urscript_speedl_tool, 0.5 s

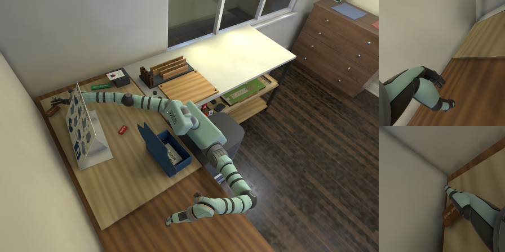R -791 1168 1000, -68 -1 -73, -65 47 60, 24, tips 46 87 63, 23 121 81, 4 126 89. L 25 1118 288, -20 98 -6, 94 21 27, 40, tips 13 -13 105, 18 -66 105, 4 -65 105. Base. Camera 2050, 7 79 61, 100 -9 0

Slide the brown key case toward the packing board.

speedl(in_tool([-0.012, 0.008, 0.000, 0.00, 0.00, 0.00]), a=5) # right
rq_move(180) # right
set_thumb([0.000, 0.000, 0.000]) # right
set_index([0.000, 0.000, 0.000]) # right
set_middle([0.000, -0.002, 0.002]) # right
speedl(in_tool([0.000, 0.000, 0.000, 0.00, 0.00, 0.00]), a=5) # left
rq_move(128) # left
set_thumb([0.000, 0.000, 0.000]) # left
set_index([0.000, 0.000, 0.000]) # left
set_middle([0.000, 0.000, 0.000]) # left
set_base([0.000, 0.000, 0.000])
